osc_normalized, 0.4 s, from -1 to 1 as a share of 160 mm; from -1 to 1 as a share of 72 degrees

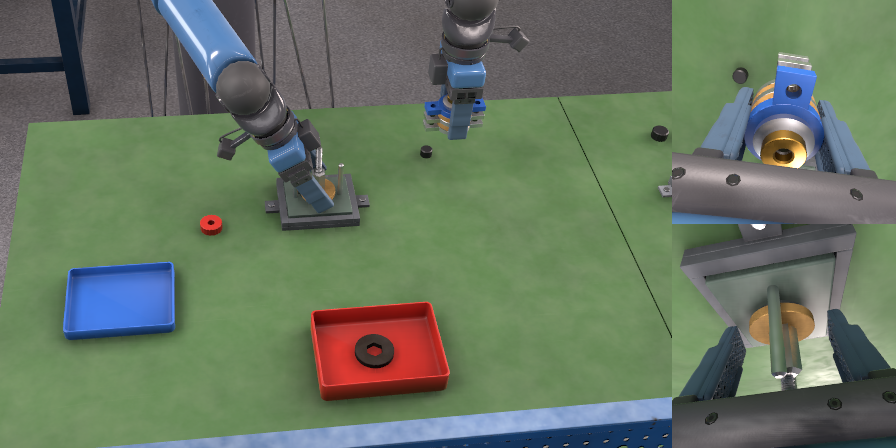R 450 -153 44, 24 44 -87, -88 48 0, 74. L 513 58 122, 0 0 -100, 87 -49 -1, 54. Base. Camera 1344 -830 1059, -56 45 -70, 60 80 4

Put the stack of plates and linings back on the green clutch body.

[0.006, 0.000, 0.155, 0.000, 0.000, 0.000, -0.58, -0.018, -0.057, 0.012, 0.000, 0.000, 0.000, 0.07, 0.000, 0.000, 0.000]
